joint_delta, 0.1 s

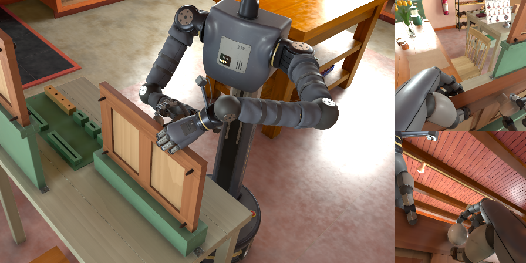R joints 36 11 -68 102 -87 -89 92, 553 -39 368, 97 -24 -2, -4 -26 96, 27, tips 9 18 124, 20 74 125, 6 45 69, -10 42 62, -22 41 56. L joints 92 36 -82 84 101 -51 36, 618 33 381, -21 -54 -81, -93 36 0, 19, tips 15 -29 124, 20 -64 125, 4 -63 125, -12 -63 121, -28 -61 110. Torso joints 836. Base. Camera 1399 510 1194, -69 -33 -65, -51 86 10

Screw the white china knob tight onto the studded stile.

R500500500501500500500488t484509500i515492500m500500500r500500500l500500500 L501500500501499500502485t503479493i500514495m501506498r500501500l500500500 B500500500
